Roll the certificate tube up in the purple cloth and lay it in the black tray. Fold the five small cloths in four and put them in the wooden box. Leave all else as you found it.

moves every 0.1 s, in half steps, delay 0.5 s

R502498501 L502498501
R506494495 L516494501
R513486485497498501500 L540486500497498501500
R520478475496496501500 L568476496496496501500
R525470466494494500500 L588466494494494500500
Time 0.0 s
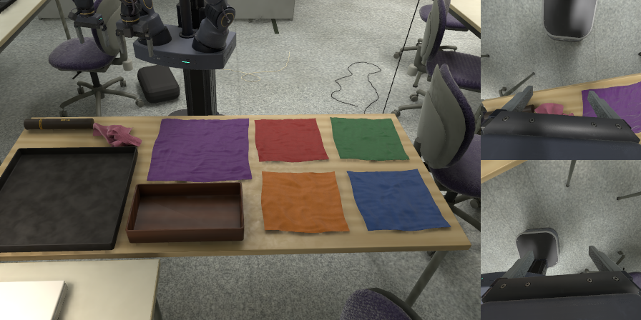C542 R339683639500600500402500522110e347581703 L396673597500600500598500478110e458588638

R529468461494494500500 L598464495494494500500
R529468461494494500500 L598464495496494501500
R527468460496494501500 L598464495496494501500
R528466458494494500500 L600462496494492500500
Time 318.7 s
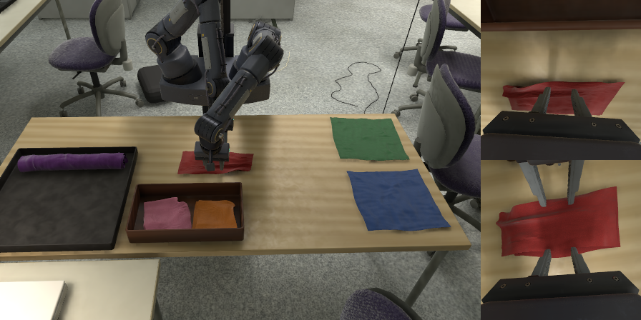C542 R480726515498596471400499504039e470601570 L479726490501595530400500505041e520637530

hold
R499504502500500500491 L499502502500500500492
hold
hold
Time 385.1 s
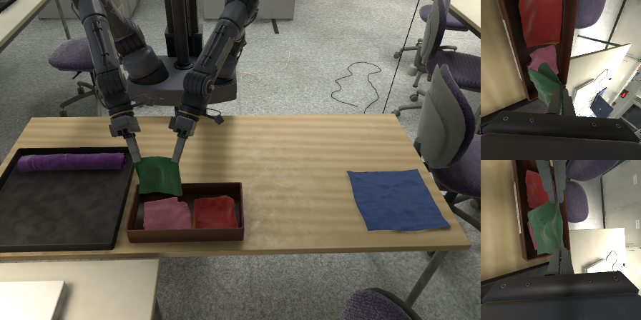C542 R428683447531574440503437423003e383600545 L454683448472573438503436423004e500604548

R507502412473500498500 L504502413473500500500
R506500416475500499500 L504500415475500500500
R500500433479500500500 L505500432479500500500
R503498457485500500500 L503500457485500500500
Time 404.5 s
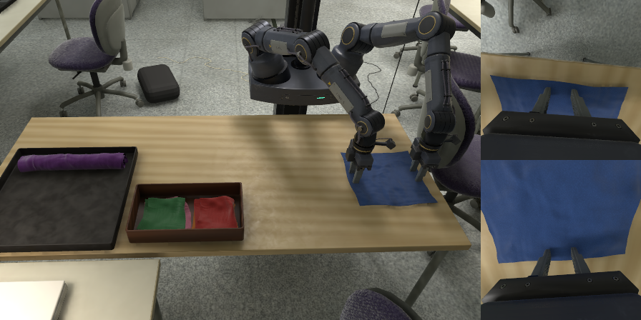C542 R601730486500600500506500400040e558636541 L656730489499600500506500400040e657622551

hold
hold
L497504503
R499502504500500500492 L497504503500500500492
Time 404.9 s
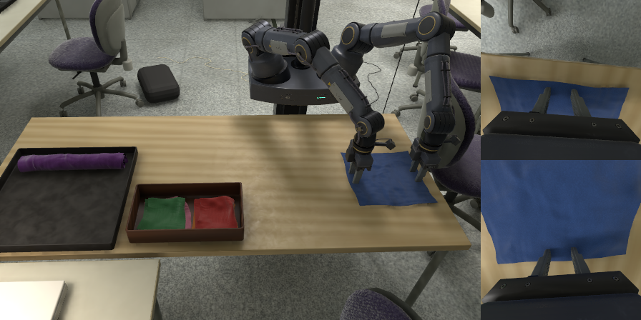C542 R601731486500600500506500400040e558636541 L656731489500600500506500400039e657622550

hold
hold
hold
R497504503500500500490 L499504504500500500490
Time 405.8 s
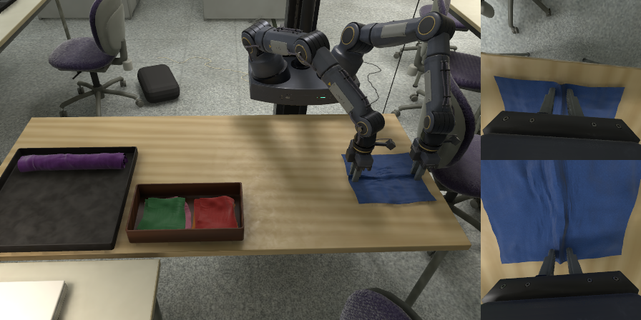C542 R601731486500600500506500400022e558636541 L656731489500600500506500400022e657622550

R497502501500500500495 L497504503500500500495
hold
hold
hold
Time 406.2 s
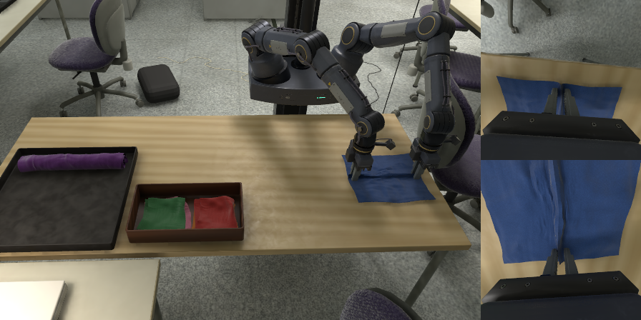C542 R601731486500600500506500400006e558636541 L656731489500600500506500400006e657622551

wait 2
L499502504
L499500504
R497496501 L499498504
R497488503 L497488503
R499478504 L497478503
R499468504 L497466501
R499464502 L499462502
R497472501 L499472502
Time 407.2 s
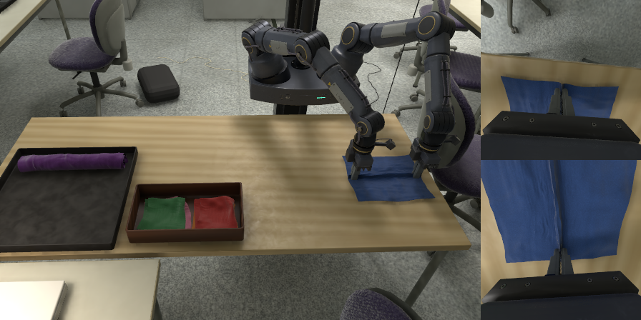C542 R601731486500600500506500400002e558636541 L656730489500600499506499400002e657622551

R497484501 L497486501
L498494499
hold
hold
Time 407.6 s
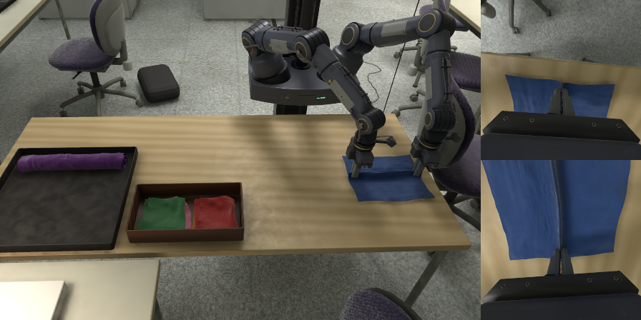C542 R601727486500600500506500400002e557633542 L656727490500600500506500400002e657620552

hold
hold
R499478504 L497478503
R499456504 L497456503
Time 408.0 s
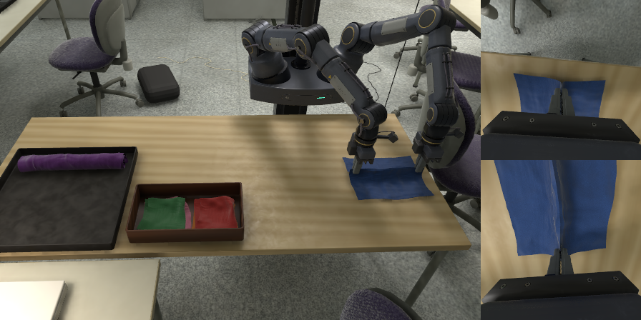C542 R601723486500600500507500400002e557631542 L656723489500600500506500400002e657618553

R497436503 L497434503
R494428505 L496426505
R494424506 L494424506
R490424512502500501500 L490426512503500499500
R480438525504500501500 L478440523504500499500
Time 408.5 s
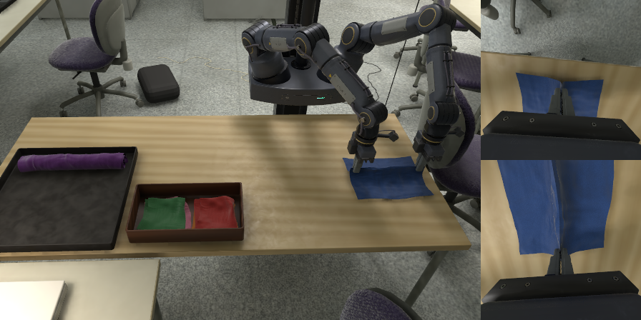C542 R601720486500600500506500400002e557630543 L656720489500600500506500400002e657617554

R468454536504500499500 L466454535506500502500
R455466549506500500500 L455466549506500502500
R448474557508502500500 L449472555506500500500
R447478561508502500500 L448478559506500500500
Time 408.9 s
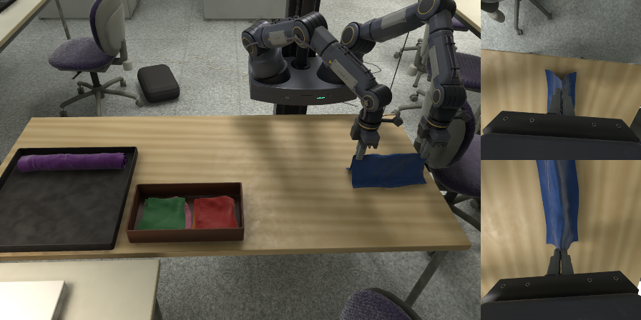C542 R600706487500600500506500400002e555623545 L655706490500600500506500400002e656610559

R445480560508500500500 L446480558508502500500
R445484560508500500500e463454530 L448484559508502500500
R445490562508500500500 L445490560508500500500
R449496562508500500500 L449496562508500500500
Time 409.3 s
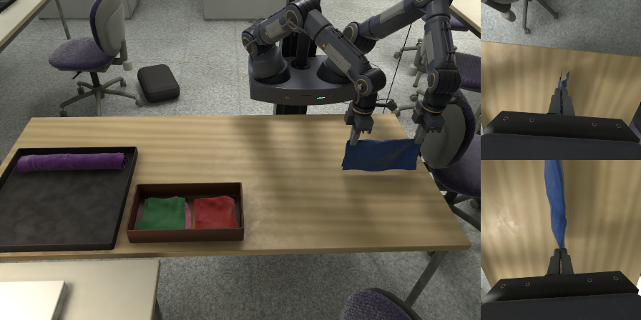C542 R593697495500600503506503400002e549611549 L648697498499600503506503400002e654602565

R449500563508502500500 L449498563508500500500
R448502565508502500500 L447500563508502500500
R446500565508500502500 L447500561508502500500
R449500563508500500500 L449500562508500500500
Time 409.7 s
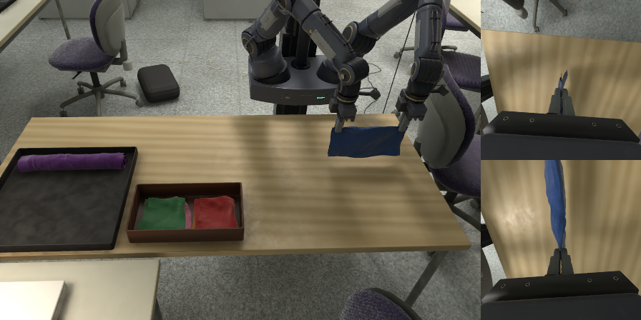C542 R582693507500600509506509401002e539600556 L637693510500600508505508401002e651595571

R449500563508502500500 L449500563508500500500
R449500563508502500500 L449500562508500500500
R449500563508500500500 L449500562508502500500
R449500563508500500500 L449502563508502500500
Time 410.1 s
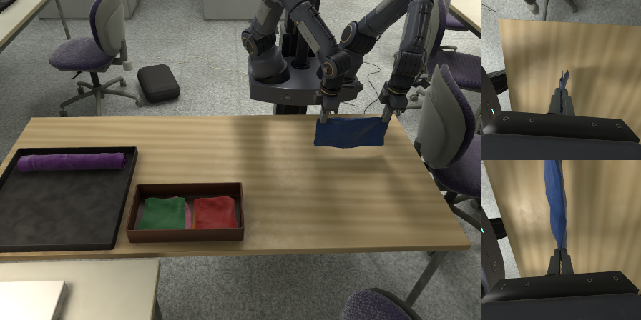C542 R572693520500599514505514401002e531593562 L626693523499599514505514401002e648591576

R449500562508500500500 L449500562508500500500
R462500549 L460500546
R473500533504500501500 L473500531504500501500
R486500517 L488500517
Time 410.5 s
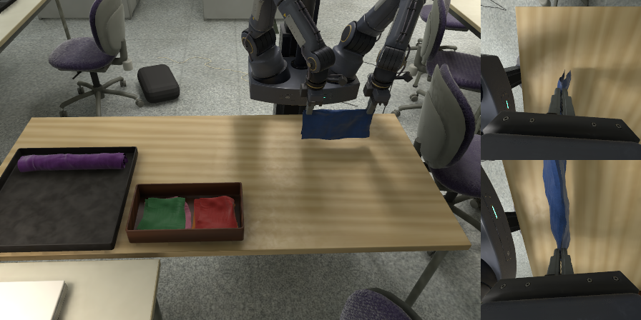C542 R561694533499598520504520402002e523587568 L616694535499598520505520402002e646589579

hold
hold
hold
hold
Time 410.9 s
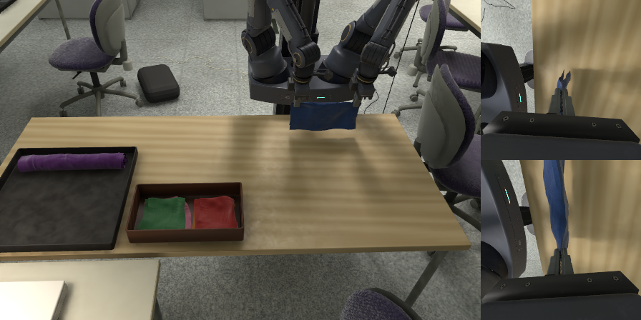C542 R552694543499597524504524403002e515584573 L607694546499597524504524403002e643587580

hold
R502500501
L502500501
hold
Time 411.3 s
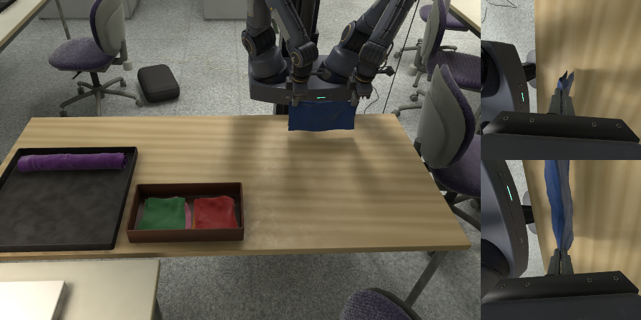C542 R551694545499597525504525403002e514583574 L606694548499597525504525403002e643587581

hold
hold
hold
B500497500
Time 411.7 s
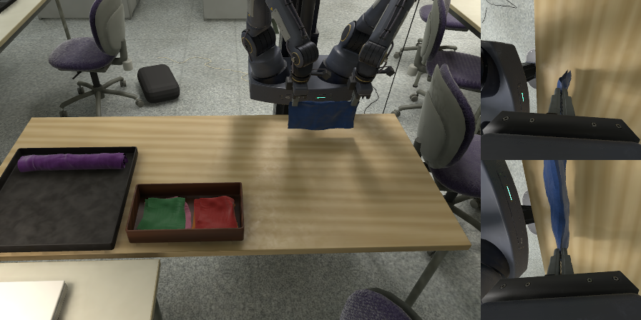C542 R551694545499597525504525403002e514583574 L606694547499597525504525403002e643587581

B500490500
B500481500
B500471500
B500464500
